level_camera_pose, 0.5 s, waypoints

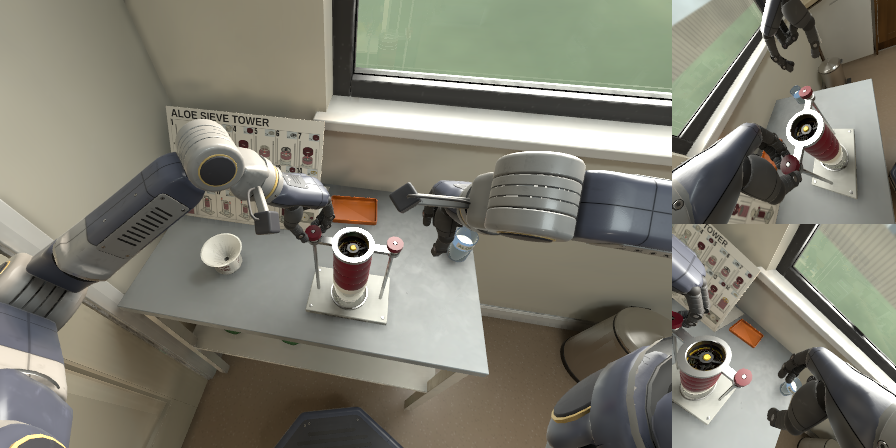R 163 397 291, -1 100 0, 8 0 100, 44, tips 15 17 125, 23 77 126, 6 76 125, -10 40 66, -21 39 60. L -47 439 332, 0 100 1, -87 0 -48, 18, tips 24 -31 124, 21 -68 126, 5 -59 123, -10 -40 59, -21 -40 54. Base. Head -5 52. Camera 683, 0 79 62, 100 0 0
R541599323499600500508500600044t500500500i500500500m500500500r500500500l500500500 L488610333500600501413500452018t500500500i500500500m500500500r500500500l500500500 B500500500 E500500

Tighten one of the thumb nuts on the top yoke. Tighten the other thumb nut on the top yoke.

Rt501500499m499500500r500501500 L489610332500600500400500503000t485483495i502512497m501502499r499498497l500498497
